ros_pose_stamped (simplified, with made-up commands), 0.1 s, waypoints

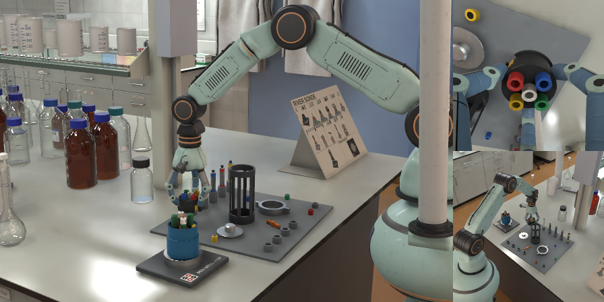R 575 115 894, 0 0 -100, 99 -14 0, 55, tips 0 -35 146, 31 20 146, -30 17 146. Base. Camera -303 1311 1446, 52 -81 -27, -84 -54 1
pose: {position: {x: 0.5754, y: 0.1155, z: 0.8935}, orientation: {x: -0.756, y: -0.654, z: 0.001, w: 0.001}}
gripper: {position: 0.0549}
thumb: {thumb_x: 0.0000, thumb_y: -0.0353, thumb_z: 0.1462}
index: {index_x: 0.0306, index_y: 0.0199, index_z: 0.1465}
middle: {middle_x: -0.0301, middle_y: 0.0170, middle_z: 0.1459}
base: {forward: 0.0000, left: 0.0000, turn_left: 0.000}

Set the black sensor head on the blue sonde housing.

pose: {position: {x: 0.5423, y: 0.1722, z: 0.9563}, orientation: {x: -0.714, y: -0.700, z: 0.004, w: -0.001}}
gripper: {position: 0.0408}
thumb: {thumb_x: 0.0000, thumb_y: -0.0187, thumb_z: 0.1408}
index: {index_x: 0.0116, index_y: 0.0049, index_z: 0.1385}
middle: {middle_x: -0.0121, middle_y: 0.0070, middle_z: 0.1389}
base: {forward: 0.0003, left: 0.0000, turn_left: 0.000}
